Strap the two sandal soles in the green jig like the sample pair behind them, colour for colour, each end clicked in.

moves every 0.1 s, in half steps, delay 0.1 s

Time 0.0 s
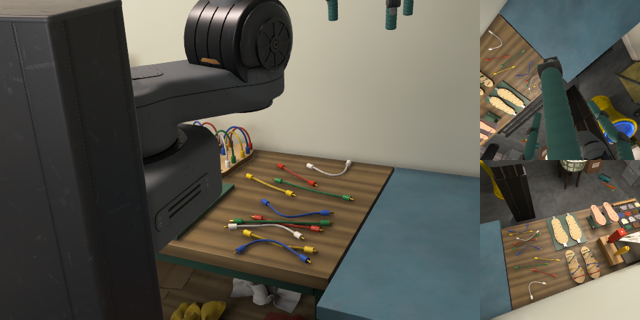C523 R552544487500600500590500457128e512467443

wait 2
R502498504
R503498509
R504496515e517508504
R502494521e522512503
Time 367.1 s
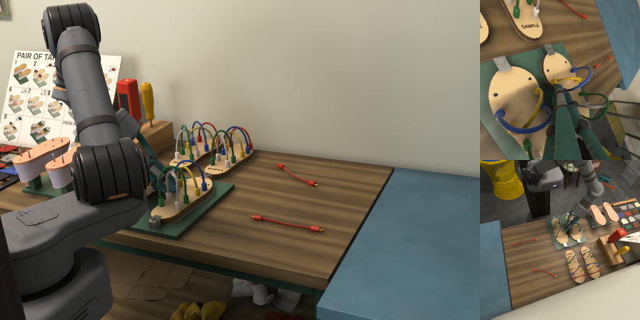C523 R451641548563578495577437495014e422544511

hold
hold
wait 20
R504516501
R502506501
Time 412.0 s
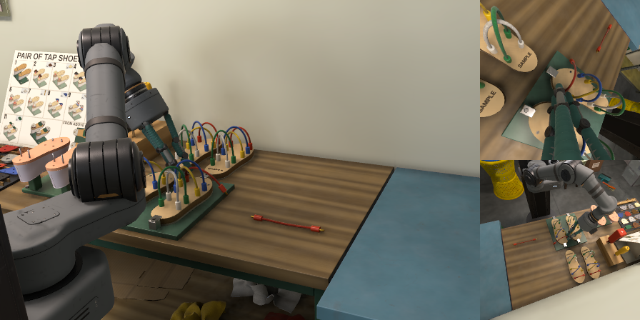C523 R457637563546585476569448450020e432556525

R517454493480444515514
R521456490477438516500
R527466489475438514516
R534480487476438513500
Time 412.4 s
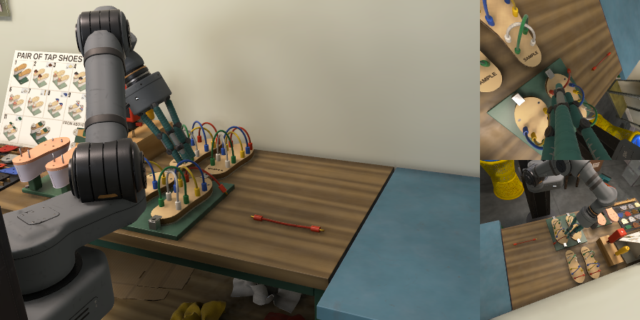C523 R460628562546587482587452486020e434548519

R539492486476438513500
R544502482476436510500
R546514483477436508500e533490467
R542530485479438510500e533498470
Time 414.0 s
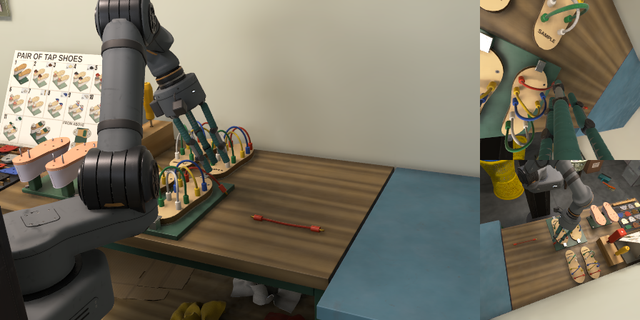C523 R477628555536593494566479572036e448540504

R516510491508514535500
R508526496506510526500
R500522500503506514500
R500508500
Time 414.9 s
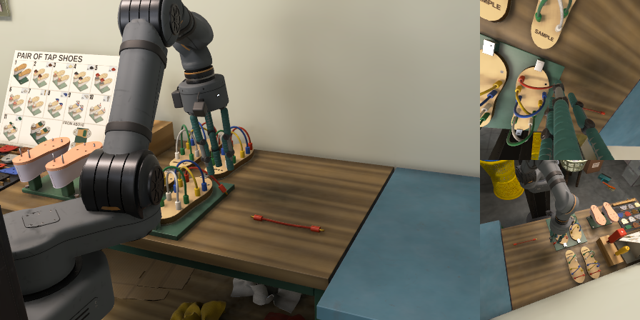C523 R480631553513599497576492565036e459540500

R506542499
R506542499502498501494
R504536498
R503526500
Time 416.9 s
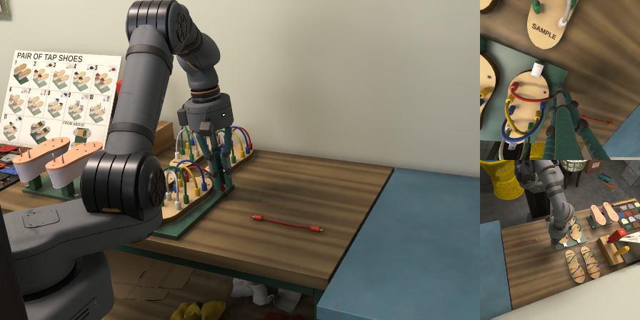C523 R481641553509600498575495566014e461543502

R497470498513498541500
R493472500517498546500
R486478502518498547500
R479484505518498547500
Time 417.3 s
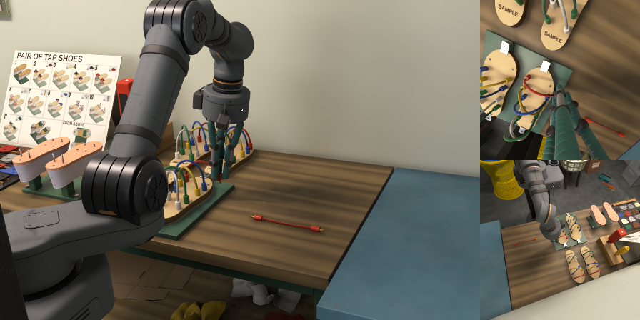C523 R479635553480598508574510566014e470542497

R478492507518498544500
R482504505512500532500
R491512503506500519500
R494510501504500508500
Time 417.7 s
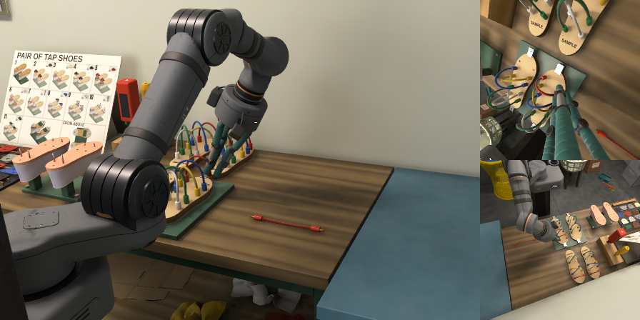C523 R475634554455587517569523569014e480547494

hold
hold
hold
hold
hold
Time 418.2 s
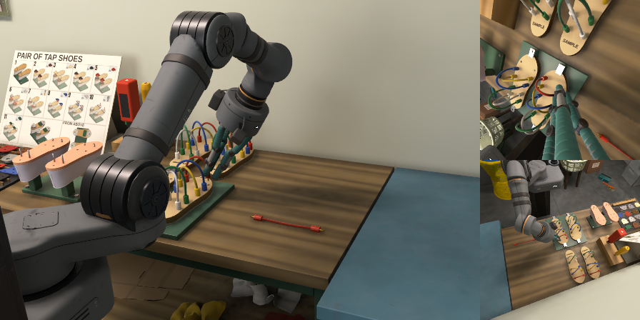C523 R475635554453586518569523569014e481548494

hold
R500506500499500502500
R498514499
R500514500499500502500
R500512500
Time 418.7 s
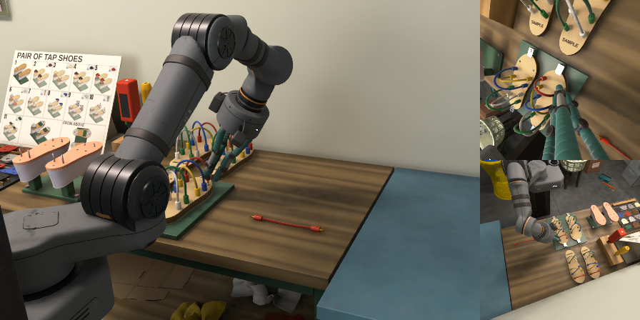C523 R475637554452586518568524569014e482549495

R500512500
R497516500
R497522500
R497528501
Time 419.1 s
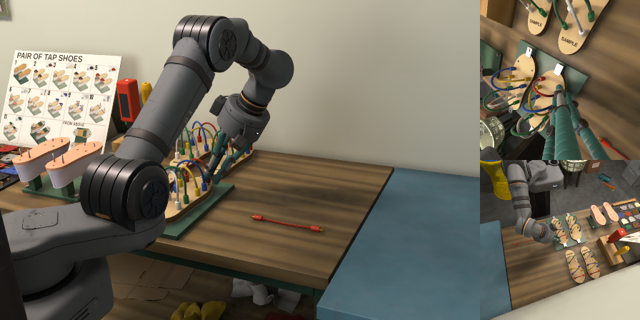C523 R475639554452586518569524569014e482550495

R496532502
R496538502
R496534502
hold
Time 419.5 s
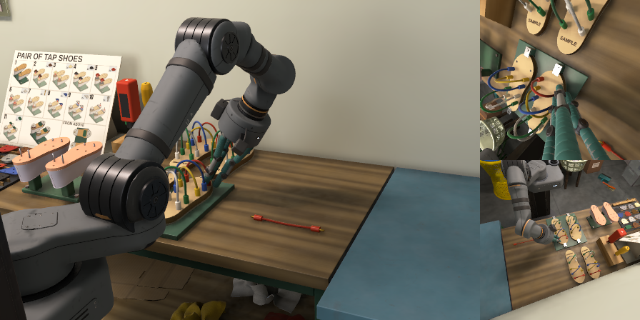C523 R475640554451585519568524569014e483551495

hold
R496520502
R499508502
R499504502
R499500502
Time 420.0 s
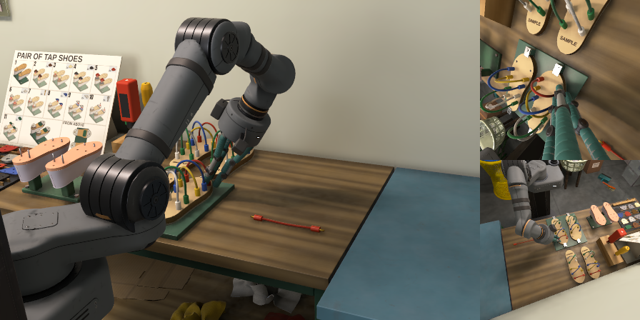C523 R475640554451585518568524569014e483551495

hold
hold
hold
R500500500500500500510
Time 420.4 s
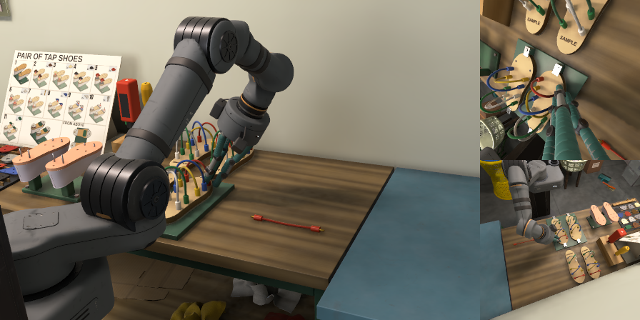C523 R475640554452586518568524569014e482551496

R500500500500500500506e501502496
Re501504496
hold
R500496500500500500504
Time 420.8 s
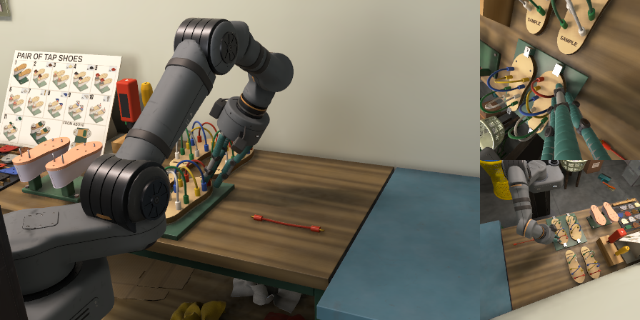C523 R475640554452586518568524569020e482551495

R500478500
R502454497498500496515
R511438488490502486500
R522440479482504473500
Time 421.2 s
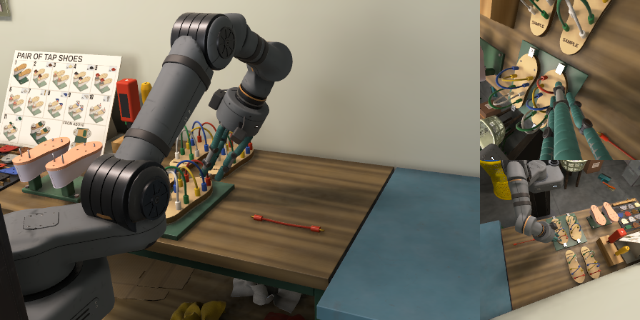C523 R475633554454587517569524568031e481549494

R538470466475506463500
R551504455469508454500
R557522450467508450500
R558524448468508448500
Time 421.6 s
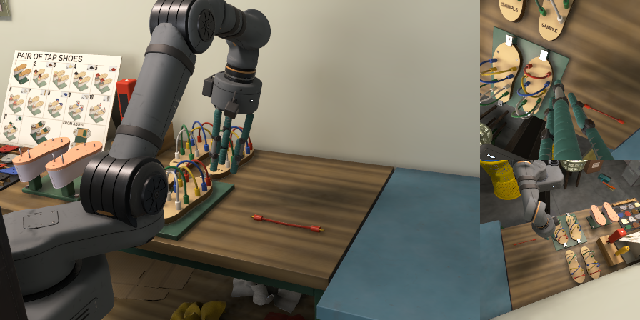C523 R484629546481598501578514561036e474541493

R560524449469508447500
R560524449469508447500
R559526451470508445500
R558526448470508445500e474526533
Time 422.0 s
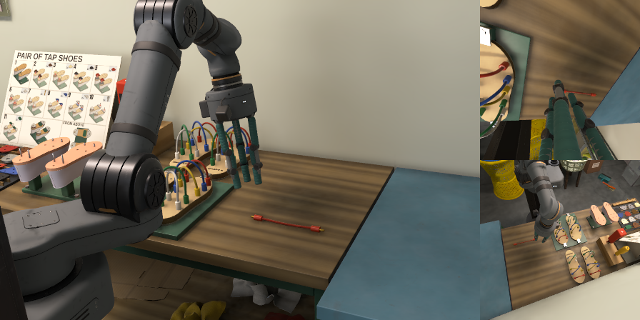C523 R497633535518596479584496555036e466540497

R558526448473506445500
R561524447473506445500
R560522449474504443500
R558520452476504444500
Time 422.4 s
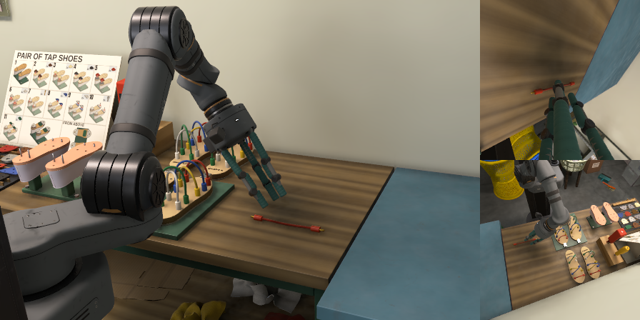C523 R510639523552575460580474554036e462546505

R546516462482502456500
R532510471487502469500
R516506484493500483500
hold
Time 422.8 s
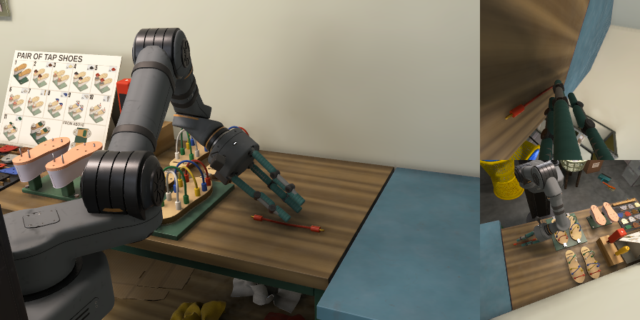C523 R518641516570552451571458556036e460557513

R500500500
hold
hold
hold
R517508485498498499495
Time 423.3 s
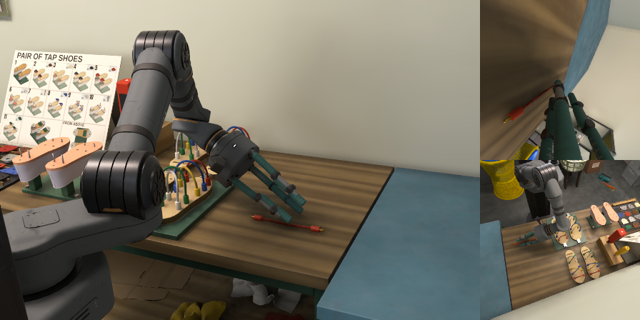C523 R519641516571551451570458557036e460558514

R534516475498496499489
R541520470498496499500
R534520475500496500494
R519518487
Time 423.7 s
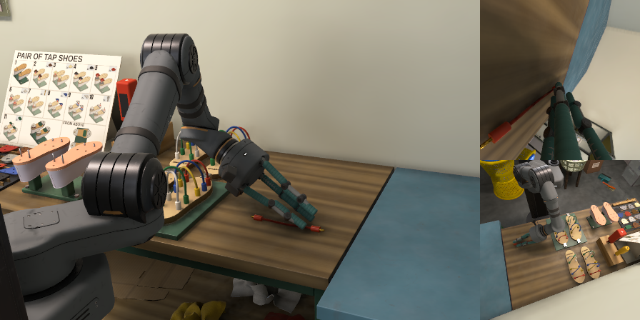C523 R525645511572550452569458559024e464560512

R507514497
R502508501
hold
hold
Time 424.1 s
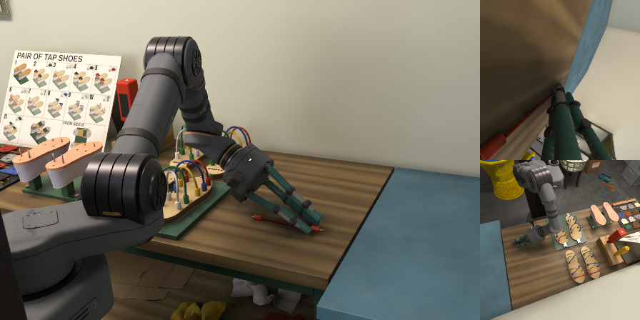C523 R527647510573550452568458560022e466561512

R502506501499500502490
R502506501499500502490
R500506500500500500490
R498504496500500500483
hold
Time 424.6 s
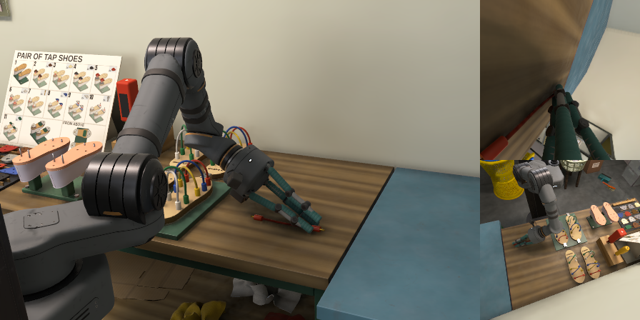C523 R527647510573549453568457560015e466561512

R500502497
hold
hold
hold
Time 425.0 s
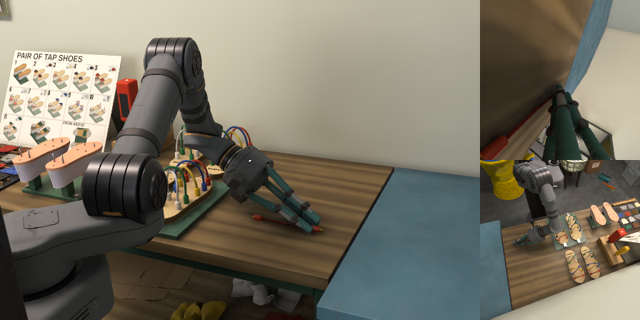C523 R527647510573550453568458560014e465561512

hold
R497478500502502504500
R492450504504502505500
R484422513510504510500
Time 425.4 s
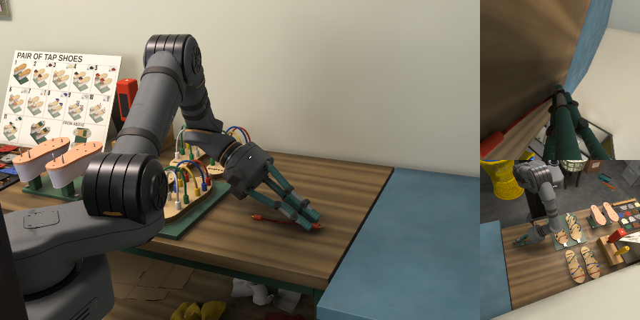C523 R527644510572551453569458559014e465560511

R475408519514506512500
R471400521517508514500e487430445
R471398524517508514500
R471398524516508516500
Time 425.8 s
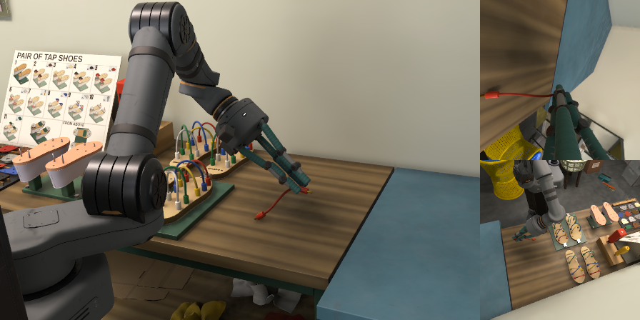C523 R521624515565563457575459552014e463544501

R466400528514508515500
R460406533516508516500
R453412540517510517500
R444424549519510518500
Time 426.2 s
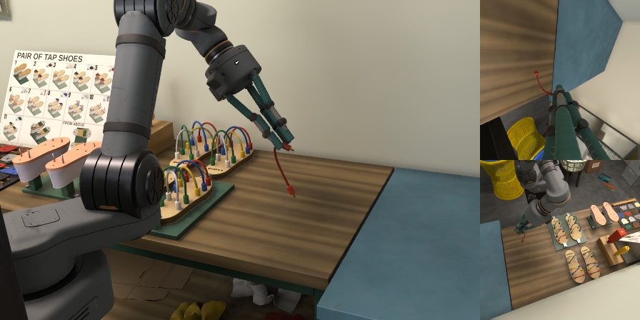C523 R514602521553576463583463542014e460534493

R433442558520512521500
R423464566518512523500
R419486571518512523500
R419508571518510520500
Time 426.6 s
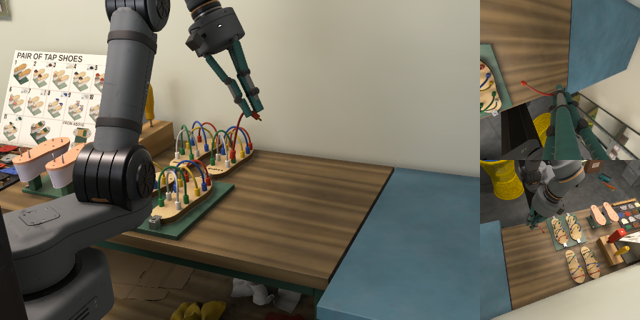C523 R499591534537588471591471530014e456532497

R419522571516510519500
R420528569513510519500
R420532569513510519500e493528539
R422536567515510517500
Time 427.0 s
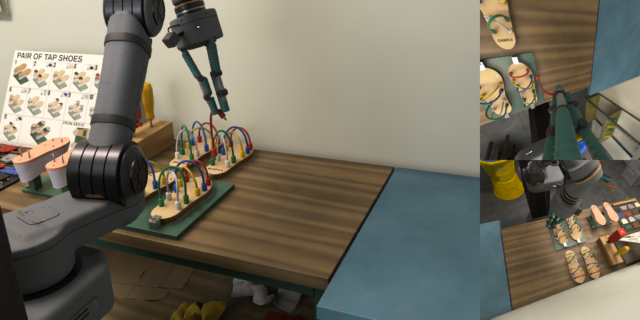C523 R484595547524594478596480521014e452536507

R423534566515510517500
R422534567515510520500
R422534570513510519500
R424534567513510519500
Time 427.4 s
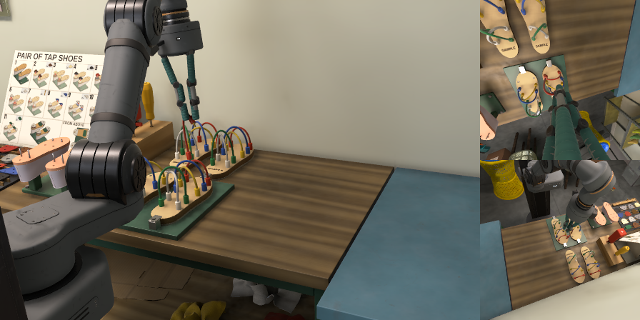C523 R464604563508599486599494511014e449542515

R425532565513508519500
R441526554511508515500e493532527
R458518539508506513500
R479508520
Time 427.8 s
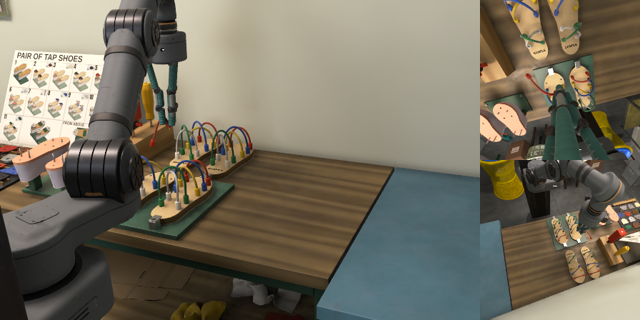C523 R451610574497600493600504505014e446549522

hold
R500500500
hold
hold
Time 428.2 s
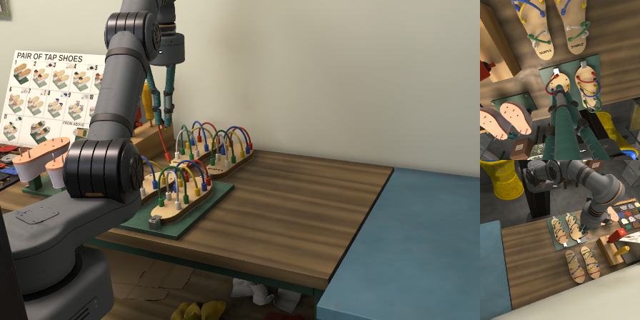C523 R448611577493600495600507504014e446551523

hold
hold
hold
hold
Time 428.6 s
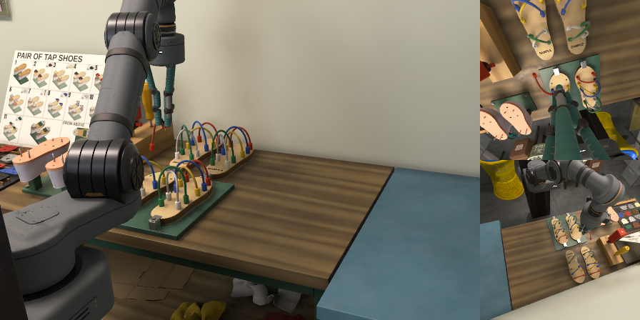C523 R448611577493600495600507504014e446551523

B500502500
B500511500
R499500502 B501523500
B501528500
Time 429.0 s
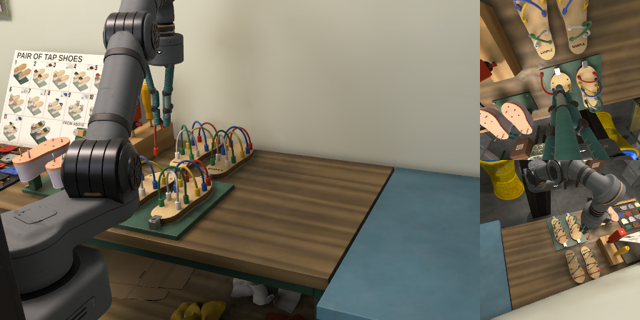C523 R447611578493600495600507504014e445551524

B500522500
hold
hold
hold
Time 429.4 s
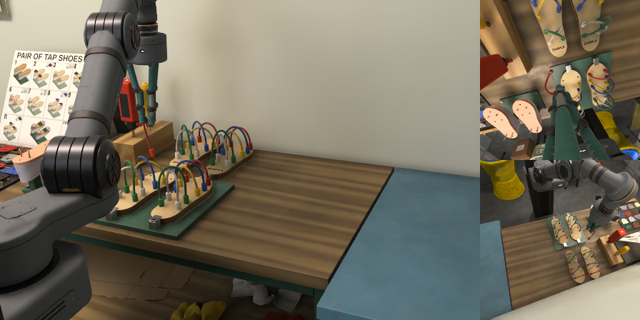C523 R439611582494600495600506504014e436551528

hold
hold
hold
hold
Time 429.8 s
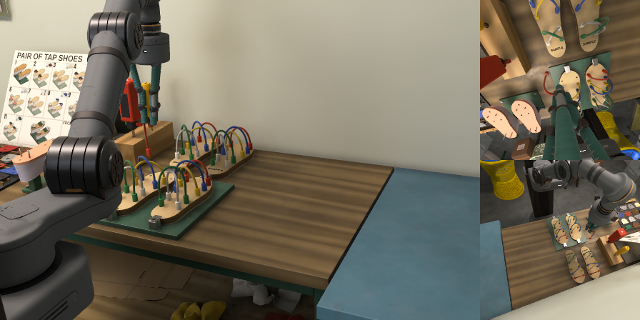C523 R439611581493600495600507504014e437551528

hold
hold
hold
hold
